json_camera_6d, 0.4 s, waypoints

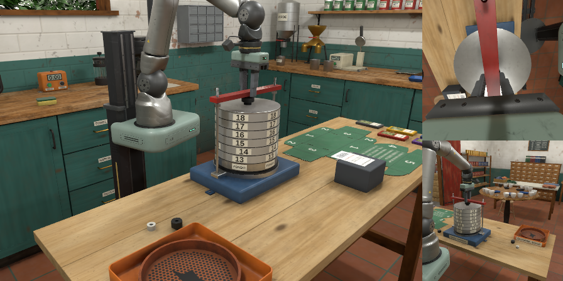R 115 -150 1075, 0 94 34, -68 -25 69, 29. Base. Camera 512, 0 -94 -34
{"arm": {"position": [0.115, -0.150, 1.075], "rotation": [-0.732, 0.228, -0.642, -0.681, -0.249, 0.689], "gripper": 0.029}, "base": [0.000, 0.000, 0.000]}

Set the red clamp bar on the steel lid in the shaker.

{"arm": {"position": [0.115, -0.149, 1.075], "rotation": [-0.732, 0.228, -0.642, -0.681, -0.248, 0.689], "gripper": 0.050}, "base": [0.000, 0.000, 0.000]}
